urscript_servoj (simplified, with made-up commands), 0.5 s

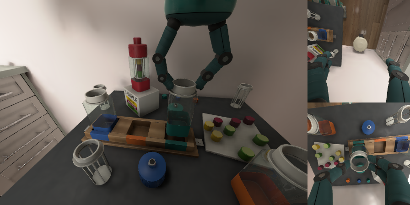R joints 90 41 -65 109 90 -96 3, 389 -43 181, 0 -1 -100, 12 99 -1, 39, tips 0 -28 145, 12 28 146, -12 28 146. L joints 88 90 -58 92 104 -104 -64, 439 421 317, 1 0 -100, -1 100 0, 126, tips 0 75 145, 12 -74 147, -12 -74 147. Torso joints 479. Base. Head 4 33. Camera 197 6 254, 84 5 -55, 6 -100 0
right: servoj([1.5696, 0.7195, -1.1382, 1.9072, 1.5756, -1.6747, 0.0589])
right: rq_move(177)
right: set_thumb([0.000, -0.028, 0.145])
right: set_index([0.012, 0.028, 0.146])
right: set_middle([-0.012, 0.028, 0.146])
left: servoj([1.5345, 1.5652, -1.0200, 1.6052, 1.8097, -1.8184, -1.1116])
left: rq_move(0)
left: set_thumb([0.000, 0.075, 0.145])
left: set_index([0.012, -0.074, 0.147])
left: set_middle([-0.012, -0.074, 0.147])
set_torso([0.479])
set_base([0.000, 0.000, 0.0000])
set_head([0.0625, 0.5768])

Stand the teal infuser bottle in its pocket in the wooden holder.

right: servoj([1.5581, 0.7107, -1.1493, 1.8991, 1.5579, -1.6643, 0.0548])
right: rq_move(207)
right: set_thumb([0.000, -0.004, 0.136])
right: set_index([0.012, 0.009, 0.140])
right: set_middle([-0.012, 0.009, 0.140])
set_base([0.000, 0.000, -0.0002])
